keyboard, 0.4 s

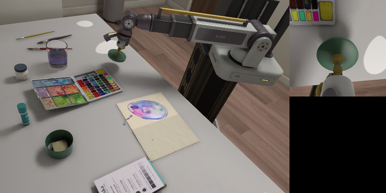R -16 661 977, -17 99 -2, -76 -12 64, 0. Camera 1583, 13 68 72, 98 -18 0

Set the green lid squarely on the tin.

> a23 r26 s80 k3 j5
